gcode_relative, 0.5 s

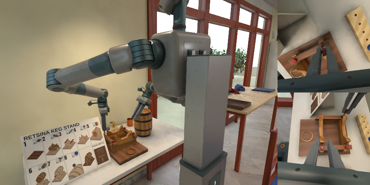R 394 47 219, 10 57 -82, 98 -17 0, 25. L 521 227 148, 1 0 -100, 95 -31 1, 14. Base. Camera -463 671 636, 77 -60 -21, -62 -78 -3

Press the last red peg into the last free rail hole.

T2 G91 G1 X-0.2 Y0.0 Z-1.8 A0.0 B0.0 C0.0 S0.0
